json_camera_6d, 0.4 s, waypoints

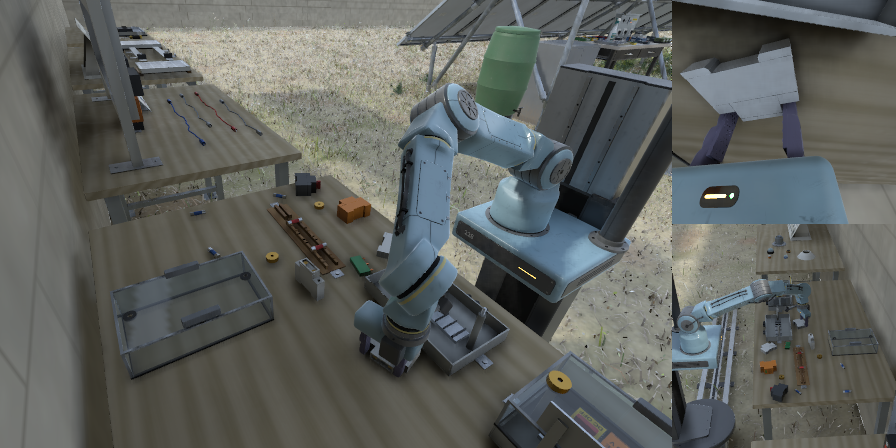R 96 229 580, -5 83 55, 79 37 -49, 55. Base. Camera 524, 5 -83 -56
{"arm": {"position": [0.096, 0.229, 0.580], "rotation": [0.616, -0.408, 0.673, 0.786, 0.375, -0.492], "gripper": 0.055}, "base": [0.000, 0.000, 0.000]}

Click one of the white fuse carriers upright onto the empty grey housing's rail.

{"arm": {"position": [0.096, 0.228, 0.580], "rotation": [0.610, -0.409, 0.679, 0.791, 0.371, -0.487], "gripper": 0.038}, "base": [0.000, 0.000, 0.000]}
